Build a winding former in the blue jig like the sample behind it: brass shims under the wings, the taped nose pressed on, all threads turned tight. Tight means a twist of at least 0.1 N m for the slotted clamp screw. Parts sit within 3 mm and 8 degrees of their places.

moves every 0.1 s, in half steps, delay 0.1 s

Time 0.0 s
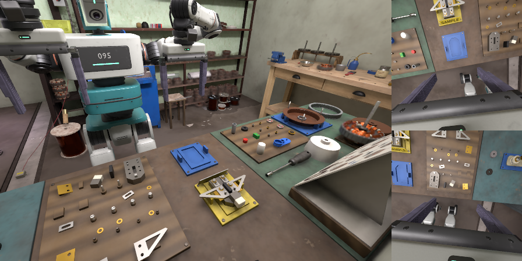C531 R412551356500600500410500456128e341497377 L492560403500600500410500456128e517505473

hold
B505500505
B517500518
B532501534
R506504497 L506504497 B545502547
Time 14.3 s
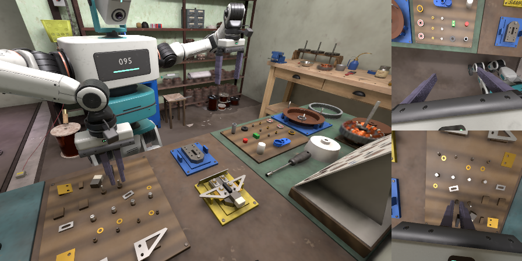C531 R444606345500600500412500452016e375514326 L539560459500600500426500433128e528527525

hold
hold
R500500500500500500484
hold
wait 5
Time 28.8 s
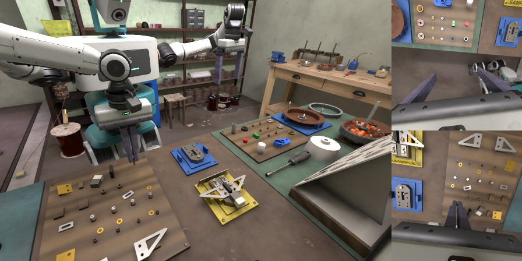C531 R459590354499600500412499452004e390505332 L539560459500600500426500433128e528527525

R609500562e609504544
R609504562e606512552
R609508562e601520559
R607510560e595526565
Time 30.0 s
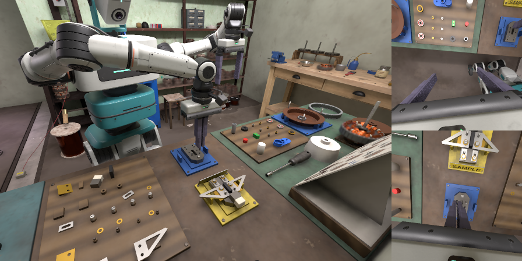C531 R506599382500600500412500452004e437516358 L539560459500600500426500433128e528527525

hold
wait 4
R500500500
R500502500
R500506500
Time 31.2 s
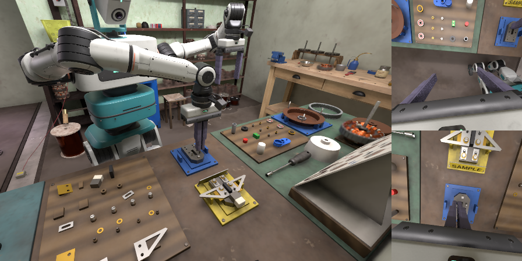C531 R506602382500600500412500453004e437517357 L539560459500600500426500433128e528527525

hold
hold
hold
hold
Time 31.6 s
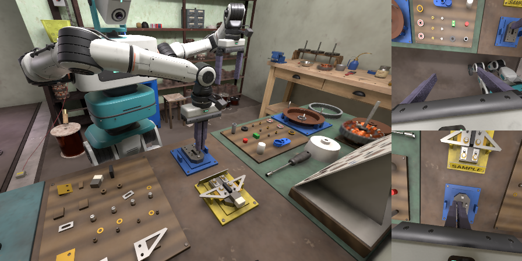C531 R506602382500600500412500452004e437517357 L539560459500600500426500433128e528527525

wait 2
R500498500
R500496500
hold
R498500500
R498504500
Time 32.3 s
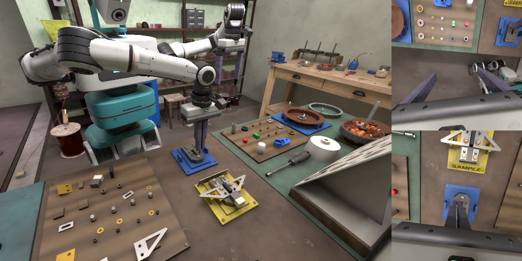C531 R506601382500600500412500452004e437517357 L539560459500600500426500433128e528527525

R500508500
R500512500
R500514500
R500518500
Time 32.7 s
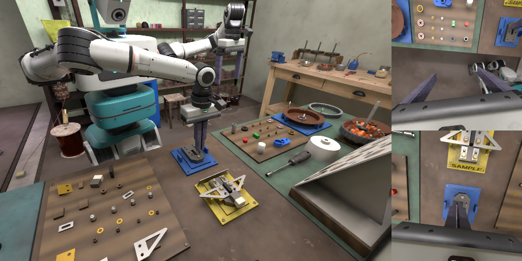C531 R506602382500600500412500452004e437518357 L539560459500600500426500433128e528527525

R500498500
hold
hold
hold
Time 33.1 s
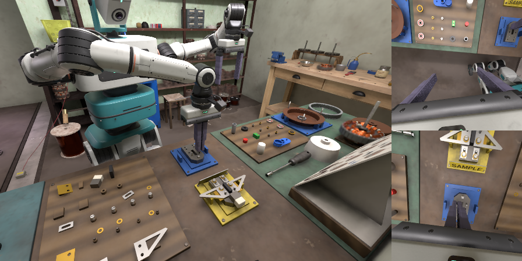C531 R506603382500600500412500452004e437518357 L539561459500600500426500433128e528527525

hold
hold
R500500500
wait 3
R500500500500500500510
R500500500500500500508
hold
hold
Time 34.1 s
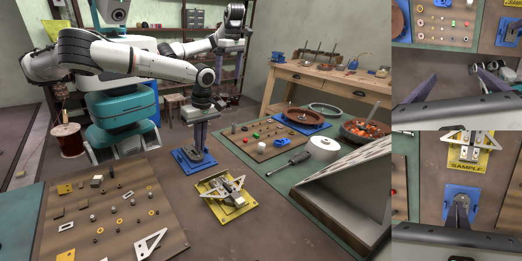C531 R506603382500600500412500452004e437518357 L539560459500600500426500433128e528527525

hold
hold
R500494500
R500482500
R500476500
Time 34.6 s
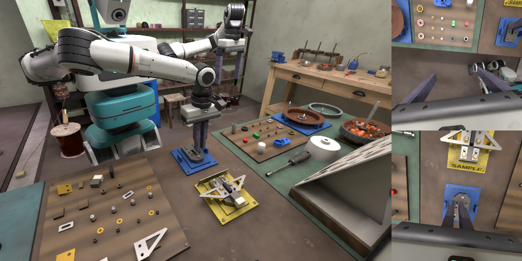C531 R506602382500600500412500452012e437518357 L539560459500600500426500433128e528527525

R500484500
hold
hold
R500500500500500500488
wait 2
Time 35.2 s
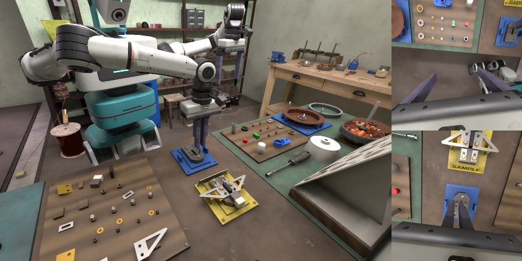C531 R506599382500600500412500452012e437516357 L539560459500600500426500433128e528527525

hold
hold
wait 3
R500508500
R500516500
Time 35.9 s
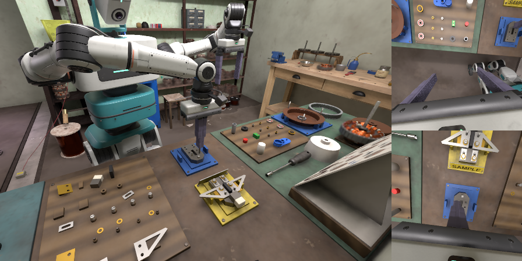C531 R506599382500600500412500452000e437516357 L539560459500600500426500433128e528527525

R500522500
R500526500
R498534500
R498538500
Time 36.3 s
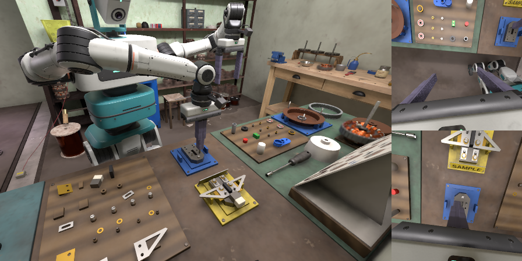C531 R507601382501600500412501453000e437517357 L539560459500600500426500433128e528527525

R496540500
R496540500
R498536500
hold
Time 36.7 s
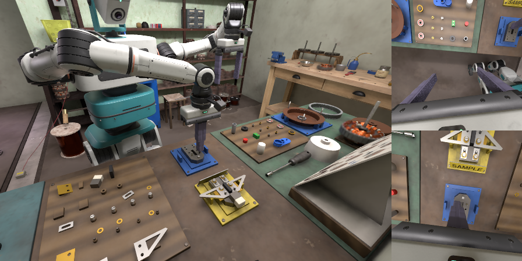C531 R506603382501600500412501453000e437518357 L539560459500600500426500433128e528527525

hold
R498526500
R498518500
R498504500
R496488500500500502540
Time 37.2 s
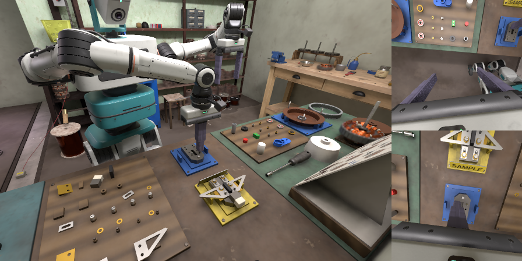C531 R506603382501600500412500453000e437518357 L539560459500600500426500433128e528527525

R481476492500508500540
R463468485500520500540
R436474472500530502540
R413482464498538504540e438452456
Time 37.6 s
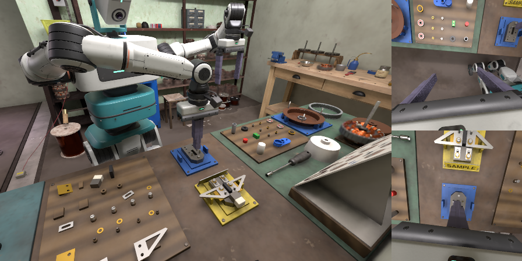C531 R502598380500600500409500459000e434515354 L539560459500600500426500433128e528527525

R395486459495540508540e429450458
R387490456493540511540e427458461
R384494453491542513525e429464468
R382496451491542513500e430466474
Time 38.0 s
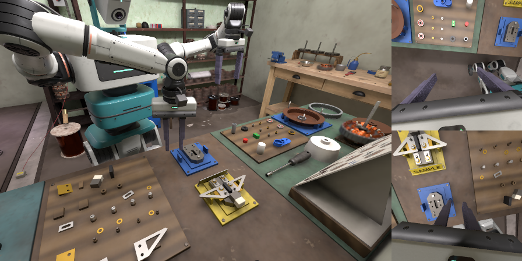C531 R481595372495600497401495487041e419505345 L539560459500600500426500433128e528527525

R382496451489540515500
R382498451487540515500
R382500451485540515500
R384502452483540513500e432476492
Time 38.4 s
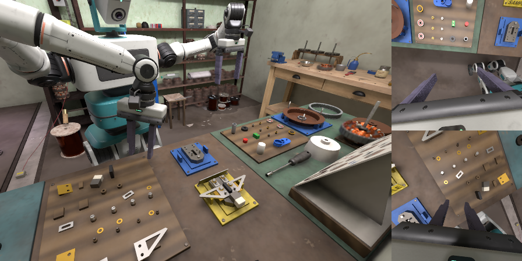C531 R455594361485598492403486519048e402498339 L539560459500600500426500433128e528527525

R384502452483540513500e429486490
R384504453483540511500e416520468
R384508453483540507500e400556455
R388514452484538505500e393566460
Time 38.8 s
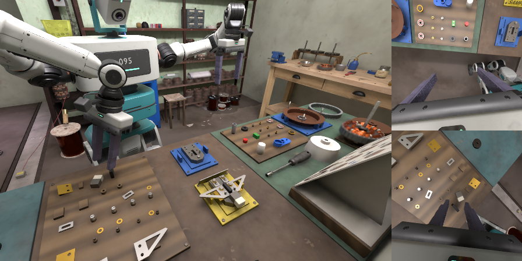C531 R430595351474596486414484549048e385497335 L539560459500600500426499433128e528527525

R403518459484538503500e406560476
R424522469484538499500e423552487
R452524480488530499500e449548489
R473524488492522499500
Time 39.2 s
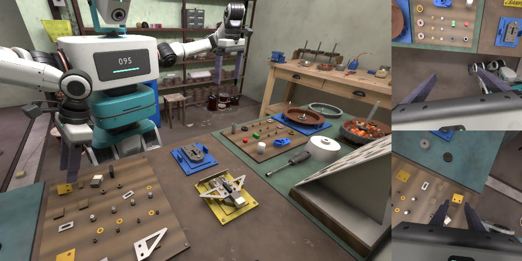C531 R409599343469594484432491573048e363510329 L539560459500600500426500433128e528527525

R489518493
R496510498
R500504500498500500500
hold
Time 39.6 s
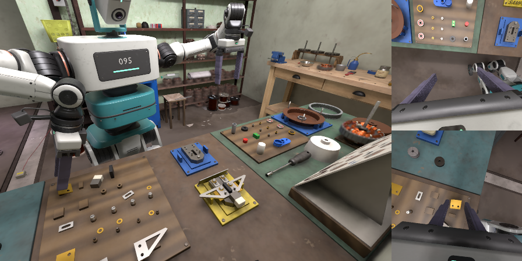C531 R405603341468593484440493580048e360515328 L539560459500600500426500433128e528527525

hold
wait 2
R500508496
R499518494500500502500e503518494
R493526493e495532491
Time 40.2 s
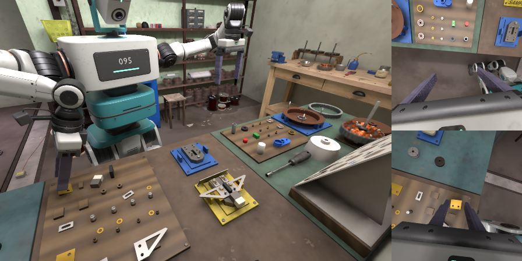C531 R405603341468593483440494580048e360515328 L539560459500600500426500433128e528527525

R490528495
R492522497
R496512498
R498506498
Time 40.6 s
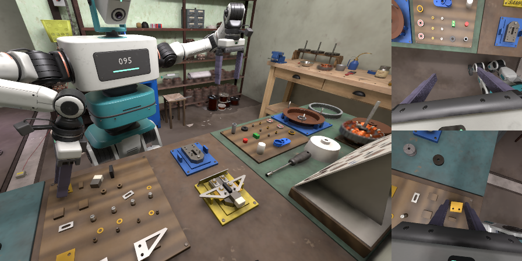C531 R403609340468593483440494580048e359520327 L539560459500600500426500433128e528527525

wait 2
R500500500500500500460
R500500500500500500460
R500500500500500500460
hold
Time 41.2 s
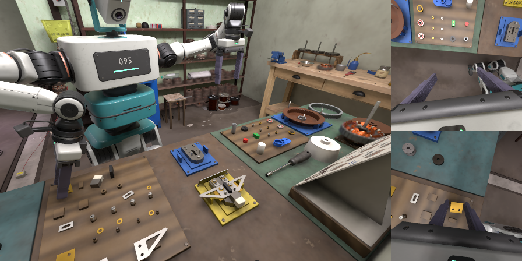C531 R403610340468593483440494580048e359521326 L539560459500600500426500433128e528527525

R500500502500500500460
R500500500500500500490
R500500500500500500490
R500500500500500500490
hold
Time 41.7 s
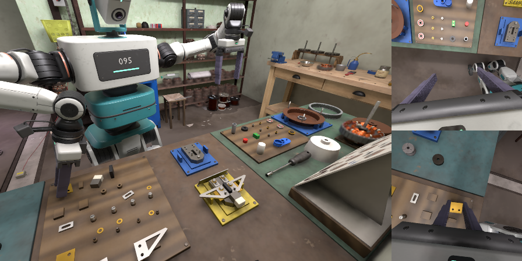C531 R403610340468593483440494580037e359521326 L539560459500600500426500433128e528527525

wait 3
R500490500
R500476500
R500462500
R502452502
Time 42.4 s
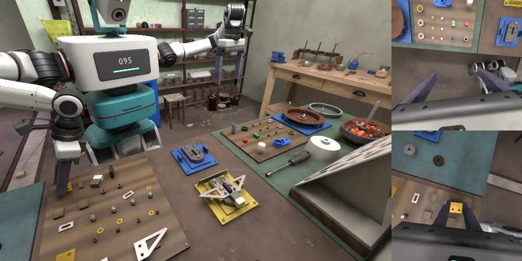C531 R403607340468593483440494580037e358520327 L539560459500600500426500433128e528527525

R519454508500502500500
R541464516500502498500
R570474528502504496500e570468498
R595482541505506490500e588468500
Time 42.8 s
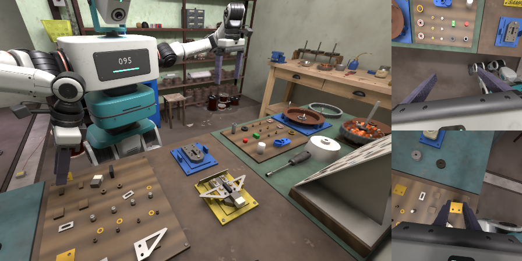C531 R407598341468593483441494580037e361515327 L539560459500600500426500433128e528527525

R610488546505504484500e586478502
R616494550508504481500e580490503
R618498551512506477500e572498506
R620500551512506475500e566502508
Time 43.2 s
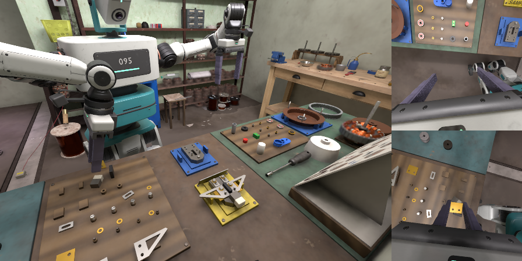C531 R430595351476596488443496582037e381510328 L539560459500600500426500433128e528527525

R620500551510504475500e565506510
R620502549510504477500e571508514
R618504549510506481500e575510519
R618506549507506485500e580512525
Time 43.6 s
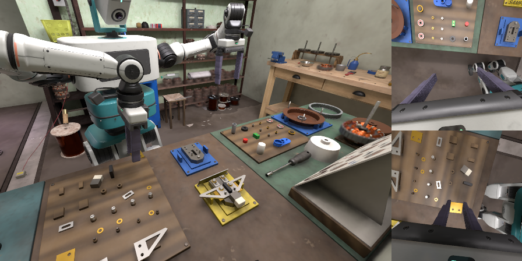C531 R456595362492600496446499584037e397511331 L539560459500600500426500433128e528527525

R616508547503506490500e593514538
R612512546501504494500e594516547
R597516539500504496500e580518547
R578518529500504496500
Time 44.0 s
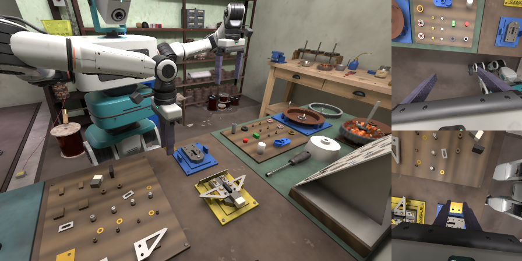C531 R481596373498600500449499586037e417514339 L539560459500600500426500433128e528527525

R551522519500504498500
R529522509500504498500
R514518501
R504512498
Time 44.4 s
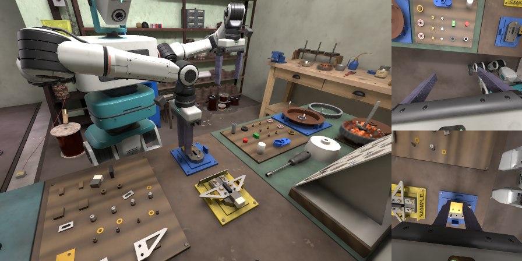C531 R493601378499600500452499588037e427518346 L539560459500600500426500433128e529527525

hold
hold
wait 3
R500500500
R502502500500502500500
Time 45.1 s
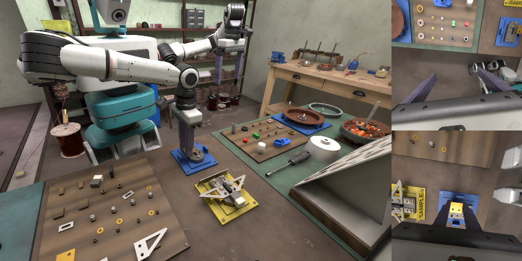C531 R494602378500600500452500588037e428519346 L539560459500600500426500433128e528527525

R504506500
R502506500
R500508500
R498510500
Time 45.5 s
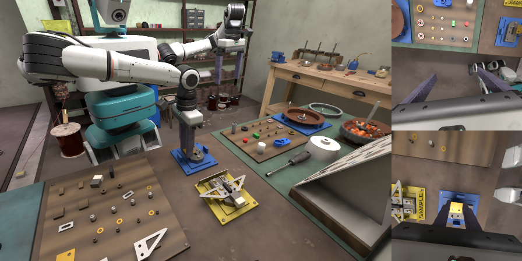C531 R494603378500600500453500588037e428519346 L539560459500600500426500433128e528527525

R498512500
R500512500
R500510500
R500510500
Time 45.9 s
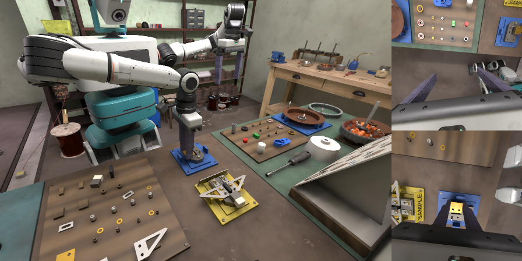C531 R494605378500600500453500588037e428520346 L539560459500600500426500433128e529527525

hold
hold
R500500500500500500510
R500500500500500500505
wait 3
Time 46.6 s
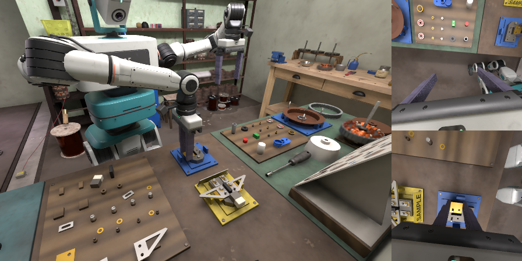C531 R494607378500600500453500588037e428521346 L539560459500600500426500433128e529527525

hold
hold
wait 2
R500496500
R500488500
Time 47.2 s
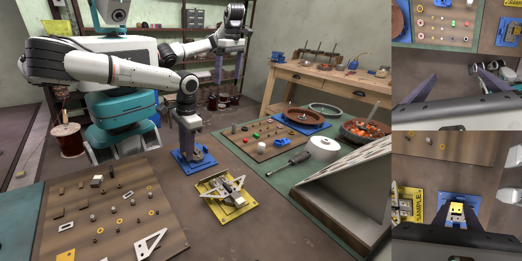C531 R494607378500600500453500588042e428521346 L539560459500600500426500433128e528527525

R500478500
R498472498500500500509
R491470485
R483470466
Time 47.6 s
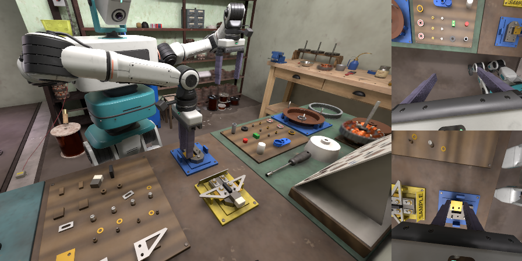C531 R494602378500600500453500588042e428519346 L539560459500600500426500433128e528527525

R471474437
R460480412500498500500
R449486395
R446490387
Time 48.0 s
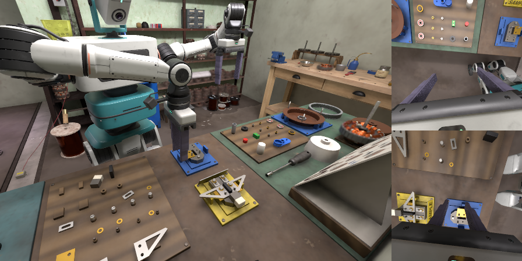C531 R488597365500600500453500588051e418517339 L539560459500600500426500433128e528527525

R444494383500498502500e427498463
R444498381
R444500383
R444502383
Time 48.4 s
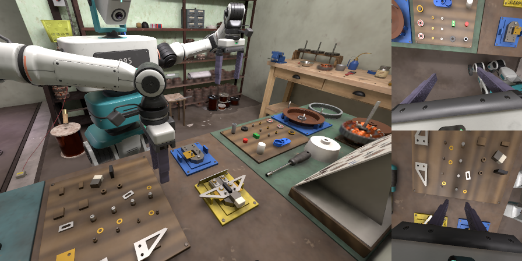C531 R476595339500600501452500587051e402517330 L539560459500600500426500433128e528527525

R444502383498498500500
R444504385
R444508383
R446512385
